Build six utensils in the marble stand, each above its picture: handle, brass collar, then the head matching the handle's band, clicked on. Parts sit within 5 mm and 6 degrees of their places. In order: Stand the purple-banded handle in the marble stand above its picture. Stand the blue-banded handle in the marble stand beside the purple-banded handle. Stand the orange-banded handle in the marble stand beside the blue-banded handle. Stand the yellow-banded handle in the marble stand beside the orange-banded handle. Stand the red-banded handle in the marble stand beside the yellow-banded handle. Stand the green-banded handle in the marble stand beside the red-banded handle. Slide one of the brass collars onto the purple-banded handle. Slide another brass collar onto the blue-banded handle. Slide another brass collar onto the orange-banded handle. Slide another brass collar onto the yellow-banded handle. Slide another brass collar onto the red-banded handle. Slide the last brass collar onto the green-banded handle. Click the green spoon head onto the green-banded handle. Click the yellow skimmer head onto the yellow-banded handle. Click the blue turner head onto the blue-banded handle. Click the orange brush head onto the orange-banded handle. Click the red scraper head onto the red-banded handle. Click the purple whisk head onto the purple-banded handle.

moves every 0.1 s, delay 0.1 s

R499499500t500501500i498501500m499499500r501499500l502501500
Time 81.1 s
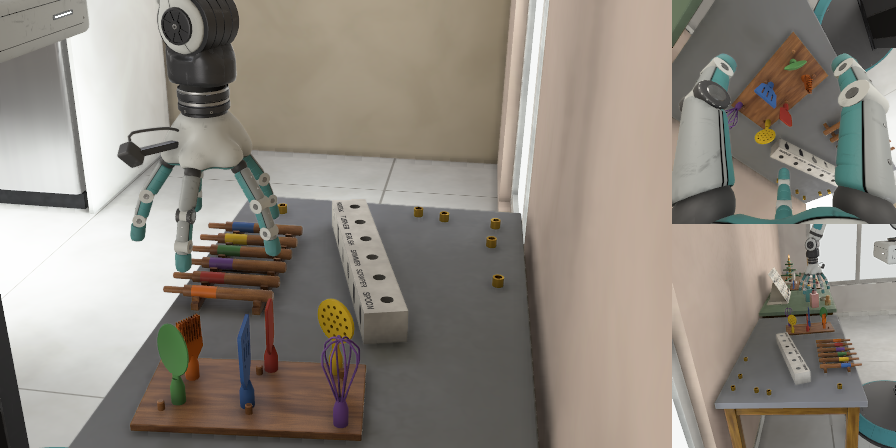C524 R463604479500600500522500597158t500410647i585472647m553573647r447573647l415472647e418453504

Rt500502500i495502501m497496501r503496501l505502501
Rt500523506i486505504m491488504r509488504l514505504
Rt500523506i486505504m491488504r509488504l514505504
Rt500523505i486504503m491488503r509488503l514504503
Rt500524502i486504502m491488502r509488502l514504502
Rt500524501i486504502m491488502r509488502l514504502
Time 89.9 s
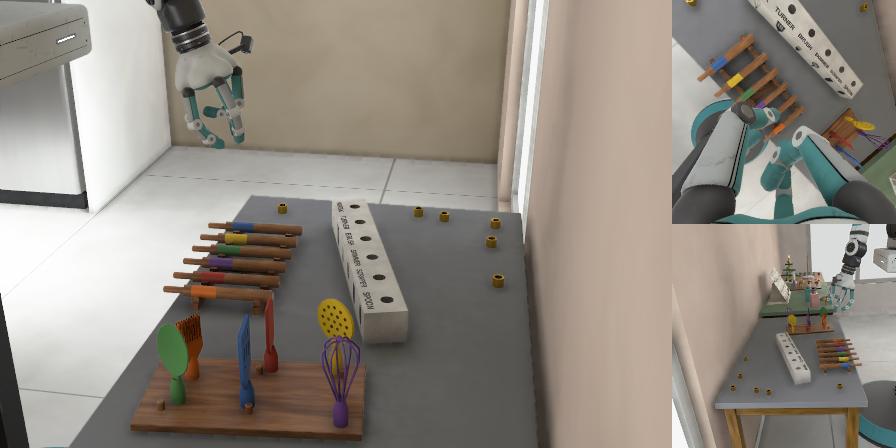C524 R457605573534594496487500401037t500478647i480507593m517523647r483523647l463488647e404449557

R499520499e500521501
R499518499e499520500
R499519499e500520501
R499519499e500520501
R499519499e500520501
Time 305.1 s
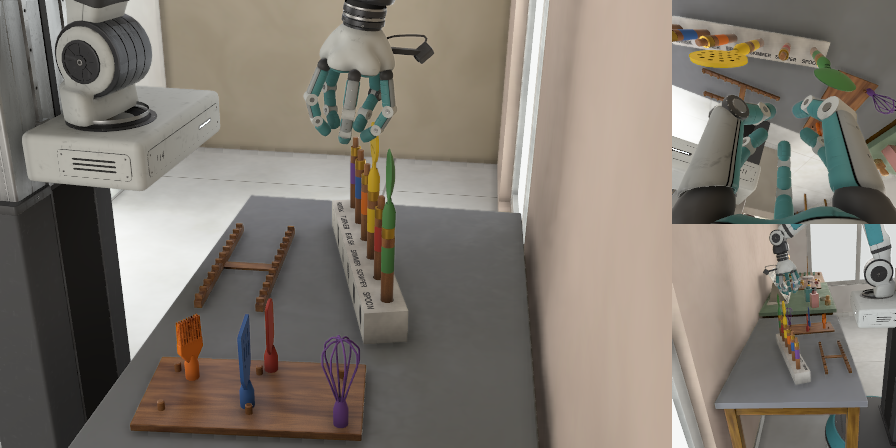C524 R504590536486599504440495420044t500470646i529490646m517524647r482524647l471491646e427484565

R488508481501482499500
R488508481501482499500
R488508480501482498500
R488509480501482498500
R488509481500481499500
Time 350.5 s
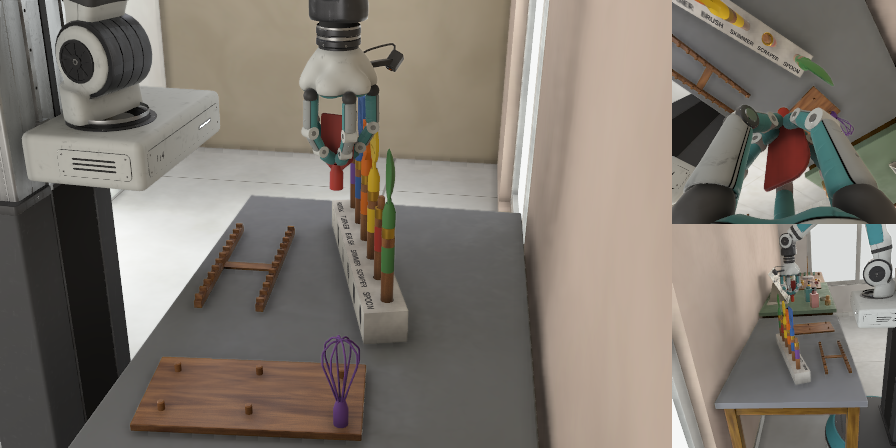C524 R502594524500600500466500406012t500486644i511495644m507512645r493512645l488495644e422483565

R512489514500518500500i477510481m485477480r515477479l523510482
R512491514500519500500t500508495i486508489m490485488r510484487l514508490
R512492514500519499500t500502499i494506496m496492495r505491495l505506497
R512493515500519500500t500496502i503503501m501499500r499499500l496503502
R513495516500519500500t500495502i504503502m502500501r498499500l496503502
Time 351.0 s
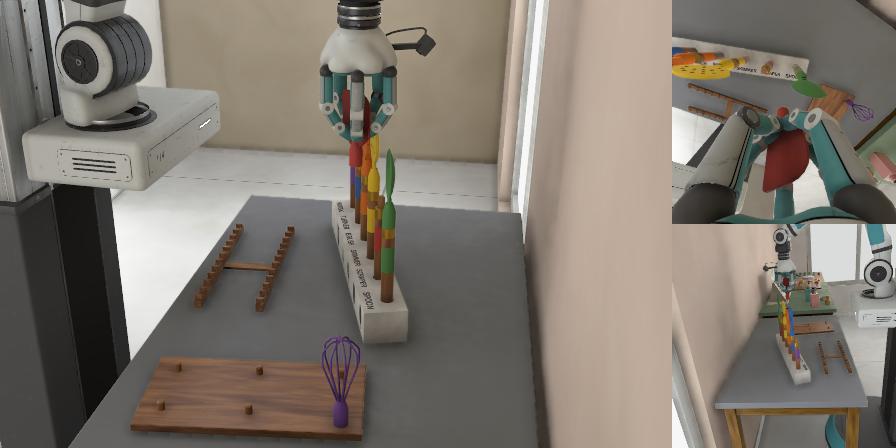C524 R509589532500600500435500424008t500488643i510495643m507511644r494510645l490494643e423483566

R513499516500518499500l496503501
R512503515501518500500r500497499
R511507514501519500500t500506497i493505495m495490494r506490494l507505495
R510512511500519499500t500515492i481509486m488481485r513480485l518509487
R507516509500518499500t500520488i475511479m484475478r517475477l525511480
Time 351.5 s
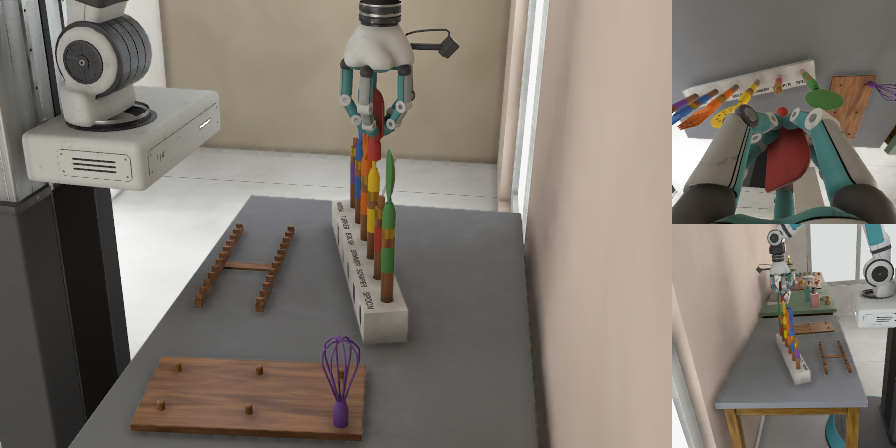C524 R516591541500600500412500452010t500487643i511495644m507511645r494511645l489495643e427484566

R504518506500518500500t500512492i481509485m488481484r513480483l518509486
R502517504500517500500t500505497i490507492m493488491r507487491l510507493
R501515501500514499500t500498500i498504498m498495497r502494497l501504499
R499512500500511499500t500495502i504503501m502500500r498499500l495503502
R499510500500508500500
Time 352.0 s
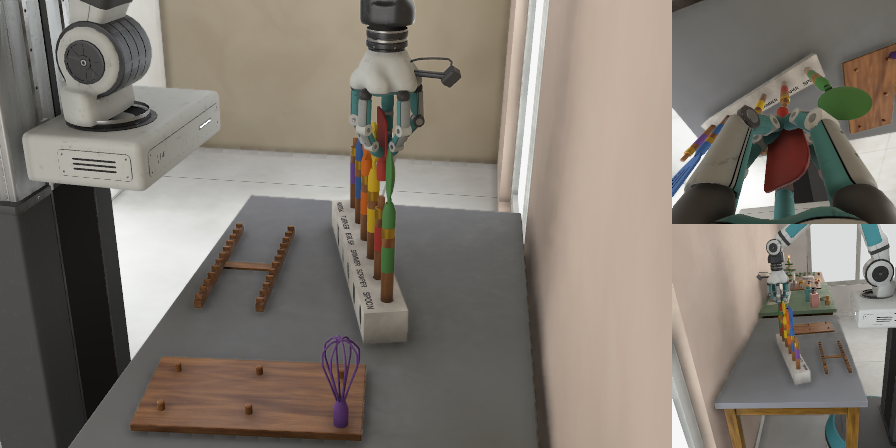C524 R519600544500600500402500481009t500487643i511495644m507511644r494511645l489494643e433485566

R499506500500505500500i503503501l497503501
R499502499t500501500i499503499m499496498r501495497l501503499
R498500499t500510495i487507491m491485490r509485489l513507491
Rt500518489i476510482m485477481r515476480l523510482
Rt500517489i477510482m485477480r515477480l523510482
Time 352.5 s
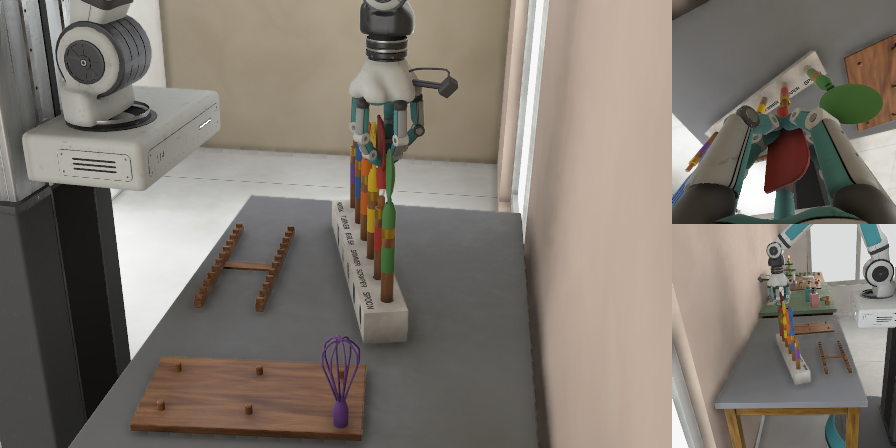C524 R518603544500600500401500488008t500488643i510495643m507511644r494510644l490495643e435486565

Rt500509495i486508490m490485488r510484488l514508490
Rt500502499i494506496m496492495r505491494l505506496
Rt500496502i503503502m501499500r499498500l497503502
Rt500495502i504503502m502500501r498499500l495503502
Rm501499500
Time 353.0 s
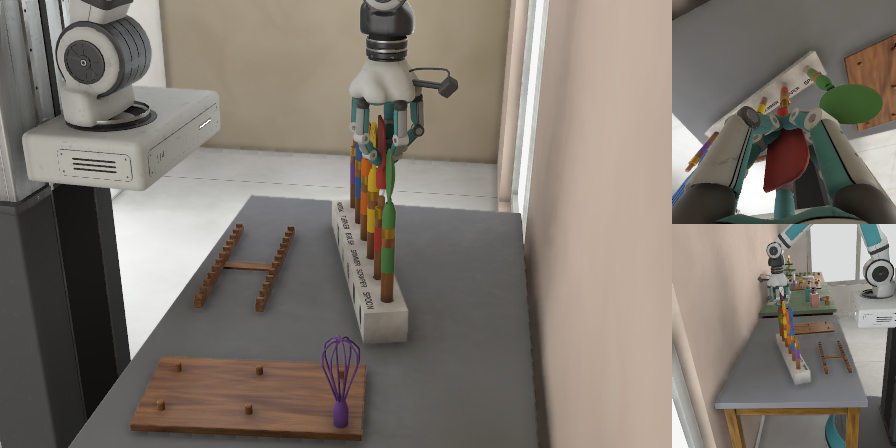C524 R519603544500600500401500488011t500486644i511494644m507512645r493511645l489494644e435486565

Rr500497499
Rt500506497i493505495m495490494r506490494l507505496
Rt500515491i481509486m488481485r513480484l519509486
Rt500519487i475511479m484475478r517475477l525511479
Rt500512492i482509486m488481485r512481484l518509486
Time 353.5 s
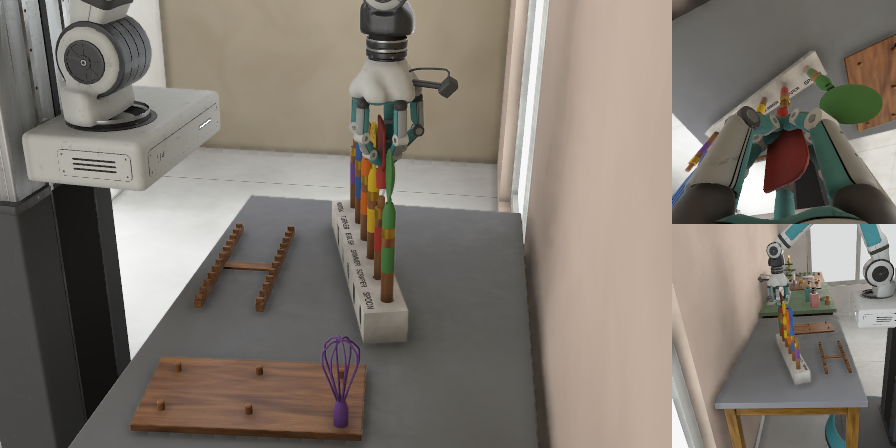C524 R519603544500600500401500488007t500489642i510495643m506510644r494510644l490495643e435486565

Rt500504497i491506493m493489492r507488492l509506494
Rt500498501i500504499m499496498r501495498l500504500
Rt500495502i505503502m502500500r498499500l495503502
hold
Ri503503501r499498499l497503501
